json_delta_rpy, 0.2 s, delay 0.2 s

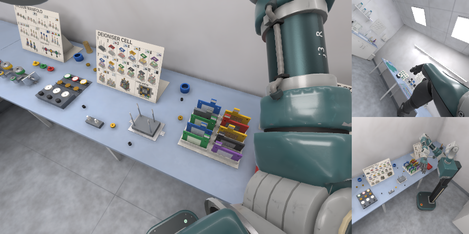R 390 214 616, 20 64 -74, 6 75 66, 96, tips 15 -12 123, 24 105 124, 6 106 125, -10 40 67, -21 39 59. Base. Head -27 55. Camera 118 -35 718, 51 -26 -82, -45 -89 0

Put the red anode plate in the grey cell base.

{"arm": {"position": {"x": 2.3, "y": -11.3, "z": 33.0}, "rotation": {"roll": 9.4, "pitch": -2.4, "yaw": 4.9}}}
